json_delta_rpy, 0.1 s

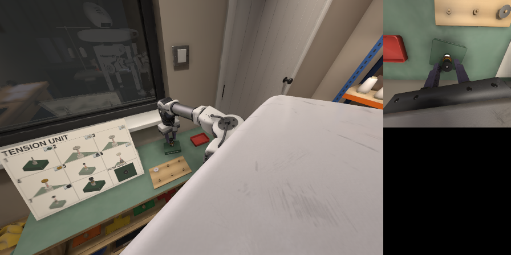R 669 -404 87, 0 0 -100, 14 99 0, 34. Base. Camera 225 -66 609, 50 -60 -62, -76 -64 0

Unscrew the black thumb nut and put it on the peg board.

{"arm": {"rotation": {"roll": 0.0, "pitch": 0.0, "yaw": -0.3}}}
